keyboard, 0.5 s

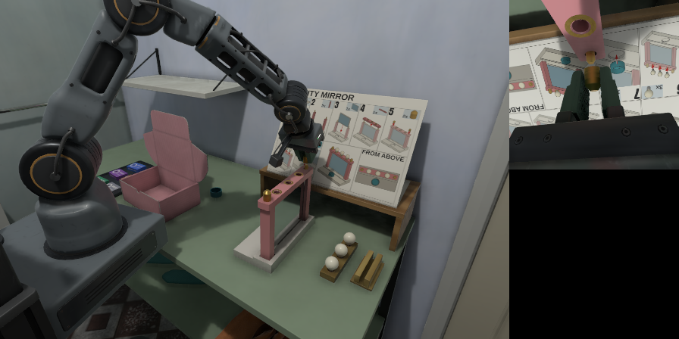R 136 295 721, 31 84 44, -82 0 57, 17. Base. Camera 523, -1 42 91, 100 1 0

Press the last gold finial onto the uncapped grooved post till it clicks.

> f13 x17
